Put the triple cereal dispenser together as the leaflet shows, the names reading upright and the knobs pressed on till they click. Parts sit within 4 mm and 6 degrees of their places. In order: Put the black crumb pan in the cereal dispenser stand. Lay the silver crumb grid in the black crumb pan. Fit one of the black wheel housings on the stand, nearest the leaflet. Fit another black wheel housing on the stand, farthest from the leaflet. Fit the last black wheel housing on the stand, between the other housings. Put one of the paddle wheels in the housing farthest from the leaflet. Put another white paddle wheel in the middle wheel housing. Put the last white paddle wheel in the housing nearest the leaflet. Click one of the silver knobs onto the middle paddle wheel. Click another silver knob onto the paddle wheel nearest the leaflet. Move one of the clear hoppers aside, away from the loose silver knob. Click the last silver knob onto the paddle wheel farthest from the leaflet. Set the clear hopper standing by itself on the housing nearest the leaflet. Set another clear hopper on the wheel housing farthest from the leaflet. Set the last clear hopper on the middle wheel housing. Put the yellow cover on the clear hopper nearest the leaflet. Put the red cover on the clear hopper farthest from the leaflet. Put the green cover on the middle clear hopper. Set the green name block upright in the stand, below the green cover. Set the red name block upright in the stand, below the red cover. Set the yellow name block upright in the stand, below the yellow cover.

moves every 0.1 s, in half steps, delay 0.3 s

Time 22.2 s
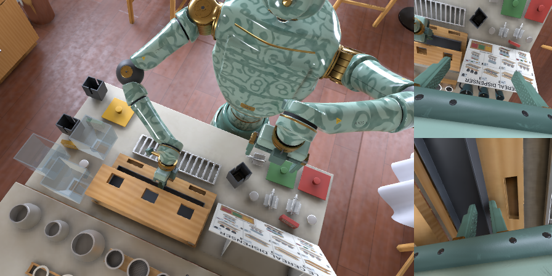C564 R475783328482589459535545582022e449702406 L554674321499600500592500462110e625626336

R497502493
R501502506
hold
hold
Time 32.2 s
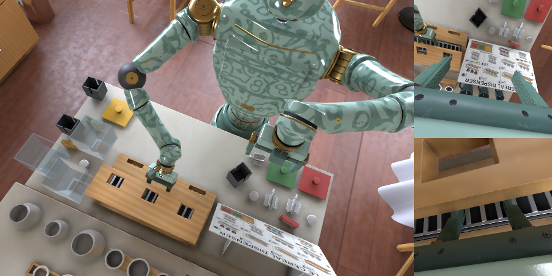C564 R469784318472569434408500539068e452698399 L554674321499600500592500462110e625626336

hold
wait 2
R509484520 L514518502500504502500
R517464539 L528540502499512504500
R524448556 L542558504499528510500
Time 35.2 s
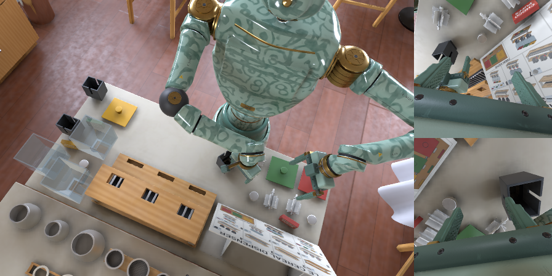C564 R551762339500600500441500581076e488691373 L589727324458591497507500400110e681674348

R497462506
R488468525
R477486545
R469510558500502500500
R467526560
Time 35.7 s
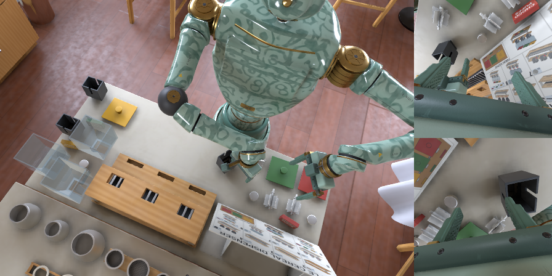C564 R551758340500600500441500580076e487688372 L589727324458591497507500400110e681674348

R473526549
R481520536
R491510519
hold
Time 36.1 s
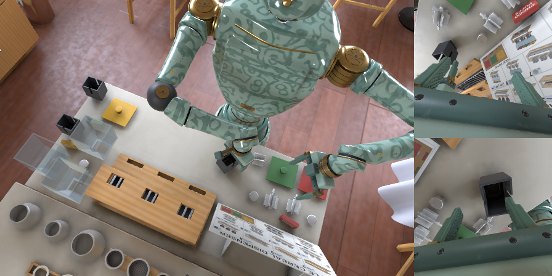C564 R545759351500600499441501581076e478688376 L589727324458591497507500400110e681674348

R500500502
hold
R500504500
R500524500
R500544502498502500500
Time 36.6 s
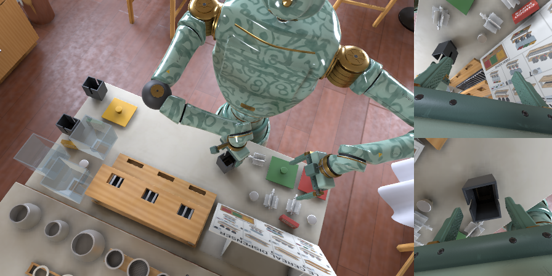C564 R542762356500600500441500581076e475690378 L589727324458591497507500400110e681674348

R500550502
R498544500
R498524502
R500508502
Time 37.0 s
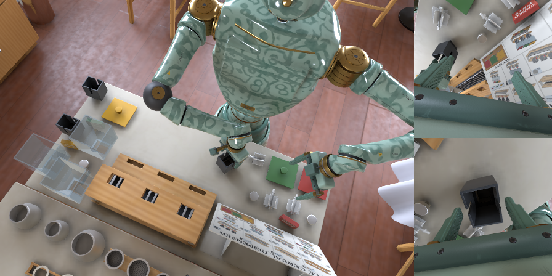C564 R542767356500600500442500581076e475693378 L589727324458591497507500400110e681674348

hold
R500498500500500500460
R500498500500500500460
R500498500500500500460
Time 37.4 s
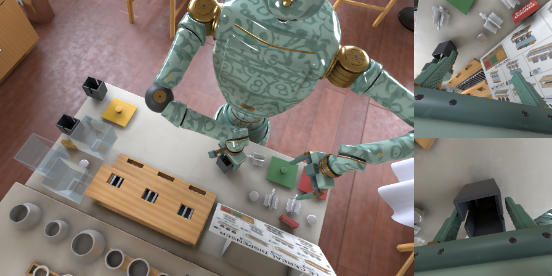C564 R542773356500600499442501581076e476698380 L589727324458591497507500400110e681674348

R500500502500500500490
R500500500498500500490
R500500502500500500490
hold
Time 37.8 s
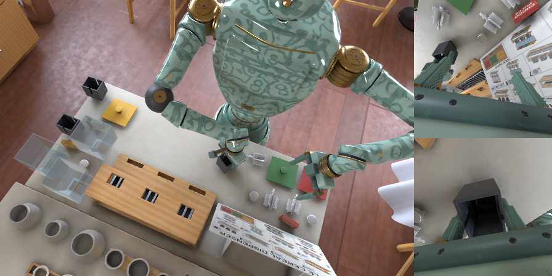C564 R542773355500600499442501581057e476698380 L589727324458591497507500400110e681674348

hold
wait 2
R500472500
R500442500500502500500
R500416500500510500500
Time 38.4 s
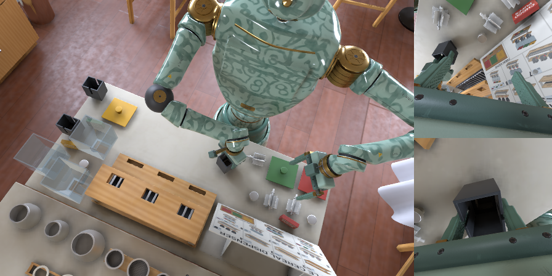C564 R542773356500600499442501581058e476698380 L589727324458591497507500400110e681674348

R496404497500516500500
R483412479500526500500
R466428459502532500500
R454446445502536500500
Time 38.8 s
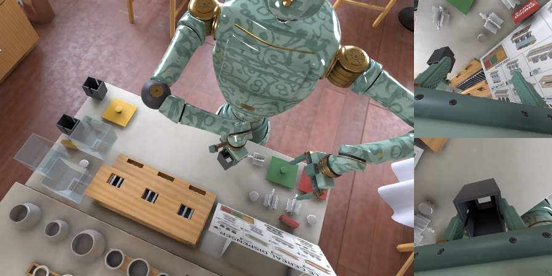C564 R542760355500600499446501584058e474690378 L589727324458591497507500400110e681674348

R449462436500536500500
R445472431500536500500
R442478429500536502500
R442482429500536502500
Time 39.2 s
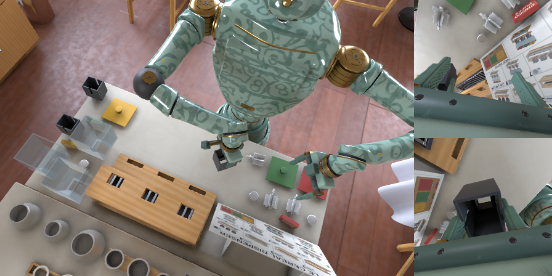C564 R534745346500600500468501595058e470677378 L589727324458591497507500400110e681674348

R444482429500536500500
R442484429498536500500
R442484429498536502500
R442486429500536502500
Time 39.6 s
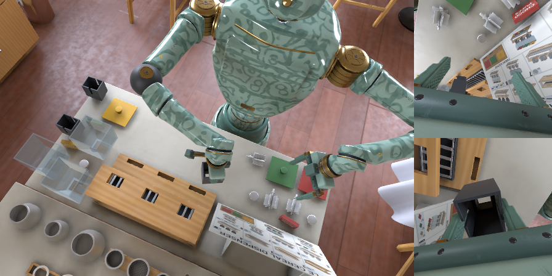C564 R521741330500600501495499600058e468674379 L589727324458591497507500400110e681674348

R444488427500534502500
R446494429498530502500
R449500436498524502500
R464512456498514502500
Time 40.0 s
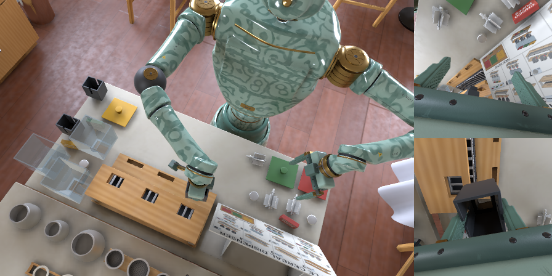C564 R509738314500600501523499597058e472673377 L589727324458591497507500400110e681674348

R483522477498506502500
R495516493
R498504500
R500500502500500500500
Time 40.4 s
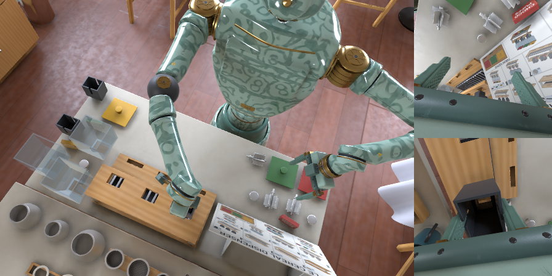C564 R499739302500600501538499593058e481676373 L589727323458591497507500400110e681674348

hold
hold
R500508502
R500518502500502500500
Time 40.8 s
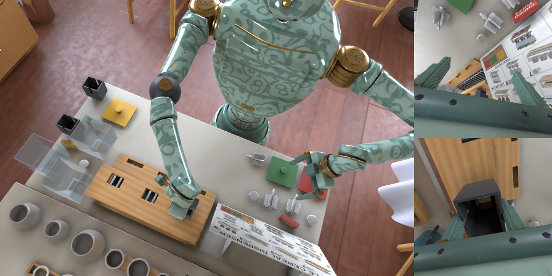C564 R499740302500600500538500592058e482677372 L589727324458591497507500400110e681674348

R500524502
R500528502
R500540502
R498554502
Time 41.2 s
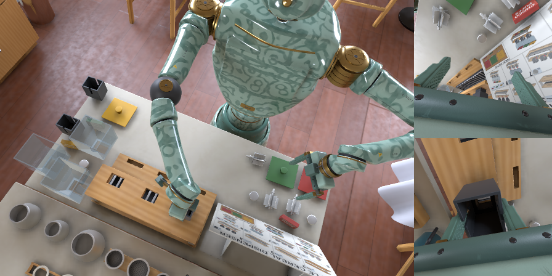C564 R499743302500600500539500592058e483678372 L589727324458591497507500400110e681674348

R496554501
R496502497500500500460
R496504497500500500460
R496504497500500498460
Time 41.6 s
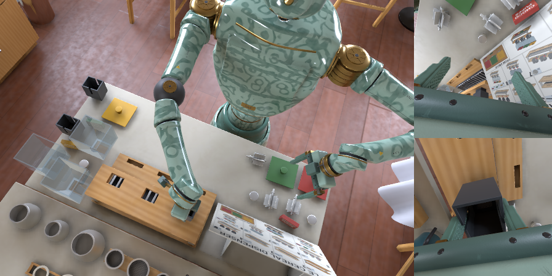C564 R500744302499600499539501592058e484680372 L590727324457590497507500400110e681674348

hold
hold
R498492498496500497500
R500482498495500493500
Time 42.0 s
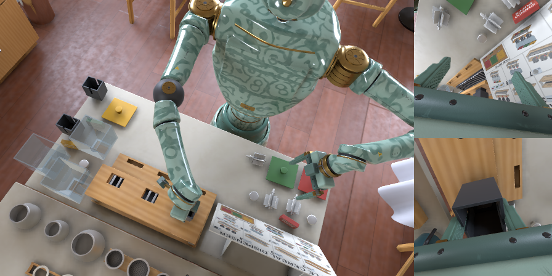C564 R500745301500600500538500592058e485680372 L589727324458591497507500400110e681674348

R502482498492502487500
R506490501490502482500
hold
R500498500499500496500
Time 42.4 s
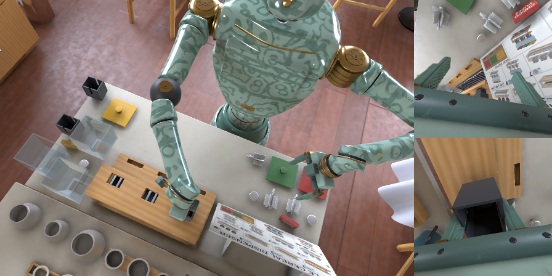C564 R500743301503600498539501592058e483679372 L589727323458591497507500400110e681674348

hold
hold
L500500502
hold
